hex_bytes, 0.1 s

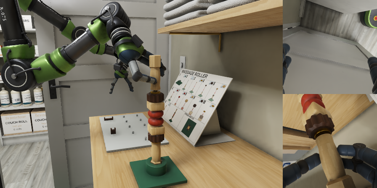R 48 87 557, 69 71 -13, 42 -25 87, 21, tips 0 -20 129, 12 19 130, -12 17 131. L -135 271 1325, 0 100 0, -89 0 -46, 126, tips 0 75 145, 12 -74 147, -12 -74 147. Base. Camera 378, 0 22 98, 100 1 0

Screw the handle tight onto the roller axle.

8008008008237F6818F28800800800800800800800800800800800800800800800000800800800800800800800800800800800800
